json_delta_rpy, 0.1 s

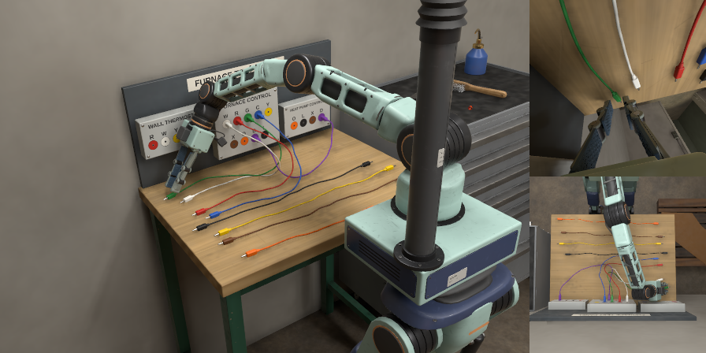R 688 321 43, -3 57 -82, -100 -5 0, 25. Base. Camera -622 742 785, 77 -42 -48, -51 -86 -6

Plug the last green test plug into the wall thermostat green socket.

{"arm": {"position": {"x": -0.3, "y": -0.5, "z": -5.7}}}
